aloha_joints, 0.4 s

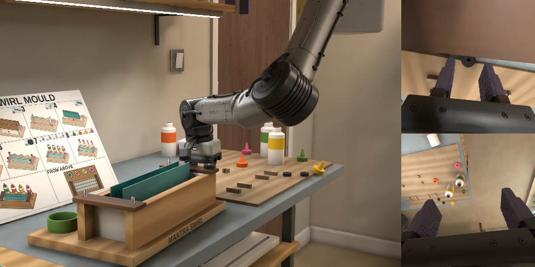R joints 32 131 -38 130 118 -70 40, 250 -500 516, 0 0 -100, -49 -87 0, 94. L joints 24 37 -65 104 42 -80 120, 356 162 53, -5 -8 -100, 88 -48 0, 40. Torso joints 740. Base. Camera 307 1485 388, 4 -99 -16, -100 -4 0
[0.427, 0.649, -1.138, 1.815, 0.739, -1.389, 2.089, 0.42, 0.552, 2.288, -0.666, 2.266, 2.057, -1.218, 0.696, 1.00, 0.740, 0.000, 0.000, 0.000]

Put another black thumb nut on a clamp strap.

[0.401, 0.628, -1.138, 1.714, 0.724, -1.306, 2.046, 0.42, 0.551, 2.288, -0.665, 2.266, 2.057, -1.218, 0.696, 1.00, 0.740, 0.000, 0.000, 0.000]
